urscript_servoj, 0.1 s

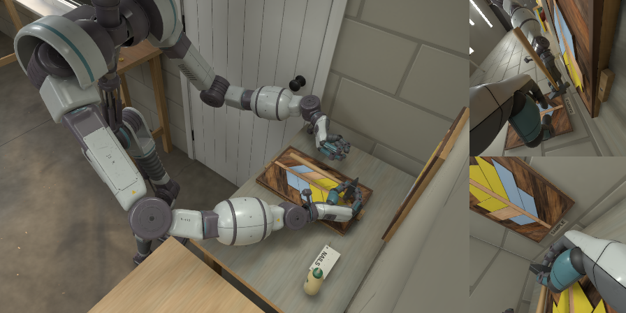R joints 57 21 -67 66 10 4 138, 860 103 954, 17 98 -4, 97 -17 -18, 17, tips 32 38 153, 33 74 154, 9 76 154. L joints 27 23 -4 87 100 -46 -150, 811 234 992, 98 -18 -12, 16 98 -15, 6, tips 24 -39 133, 26 -77 135, 9 -54 92. Torso joints 557. Base. Camera 787 -750 1897, -27 63 -73, 90 43 3
servoj([0.9952, 0.3661, -1.1632, 1.1505, 0.1734, 0.0773, 2.4171]) # right
rq_move(219) # right
set_thumb([0.032, 0.038, 0.153]) # right
set_index([0.033, 0.074, 0.154]) # right
set_middle([0.009, 0.076, 0.154]) # right
servoj([0.4666, 0.3947, -0.0672, 1.5180, 1.7403, -0.8039, -2.6230]) # left
rq_move(242) # left
set_thumb([0.024, -0.039, 0.133]) # left
set_index([0.026, -0.077, 0.135]) # left
set_middle([0.009, -0.054, 0.092]) # left
set_torso([0.557])
set_base([0.000, 0.000, 0.0000])

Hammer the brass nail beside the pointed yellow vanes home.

servoj([1.0318, 0.4025, -1.1926, 1.2170, 0.1971, 0.0350, 2.4327]) # right
rq_move(251) # right
set_thumb([0.035, 0.074, 0.138]) # right
set_index([0.031, 0.059, 0.148]) # right
set_middle([0.008, 0.058, 0.146]) # right
servoj([0.4645, 0.3947, -0.0674, 1.5194, 1.7398, -0.8034, -2.6229]) # left
set_thumb([0.025, -0.039, 0.133]) # left
set_middle([0.009, -0.054, 0.093]) # left
